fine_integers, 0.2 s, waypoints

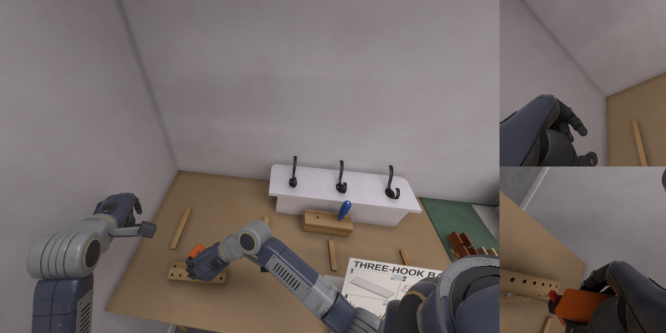R 388 71 1042, 60 34 -73, -64 74 -19, 36, tips 17 21 124, 20 72 125, 4 71 125, -12 68 121, -27 67 109. L 459 213 1216, 26 0 -97, -97 -1 -26, 13, tips 15 -27 124, 15 -67 126, 6 -43 74, -10 -41 66, -22 -39 60. Base. Camera 113 -15 1708, 69 -14 -71, -20 -98 0
38847,7095,104217,-9167,22039,1116,3570,1664,2071,12411,2003,7151,12525,446,7130,12498,-1229,6841,12145,-2739,6673,10944,45946,21299,121580,-20866,20765,-2789,1348,1518,-2656,12442,1522,-6664,12555,648,-4345,7403,-1007,-4064,6631,-2163,-3885,5971,0,0,0

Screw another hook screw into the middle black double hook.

38159,7507,103914,-9445,21550,337,2089,1680,5869,11012,2008,5040,11897,471,6052,12176,-1148,6251,11965,-2735,6658,10942,45936,21317,121574,-20858,20759,-2783,1353,1530,-2649,12444,1513,-6637,12549,642,-4352,7399,-1010,-4072,6641,-2140,-3881,5972,0,-8,2
